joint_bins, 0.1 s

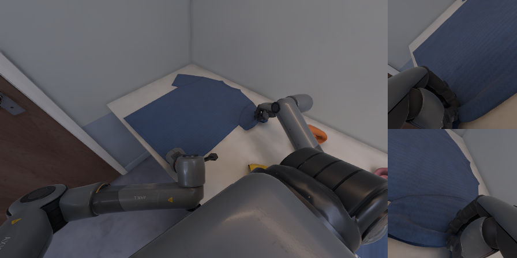R joints -29 35 37 117 48 -69 -2, 344 -596 818, 0 -1 -100, 96 -28 0, 0, tips 19 48 119, 25 60 125, 6 57 124, -13 53 121. L joints 57 16 -92 122 20 -110 117, 339 -111 818, 0 0 -100, -100 -8 0, 0, tips 18 -49 118, 25 -60 125, 6 -58 124, -13 -54 121. Torso joints 600. Base. Head -31 52. Camera 114 -39 1349, 53 -32 -78, -52 -85 0

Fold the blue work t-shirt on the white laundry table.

128 128 128 128 128 128 128 0 128 128 128 128 128 128 128 128 128 128 128 128 128 128 128 128 128 128 128 0 128 128 128 128 129 127 128 128 128 128 128 128 128 128 128 128 128 128
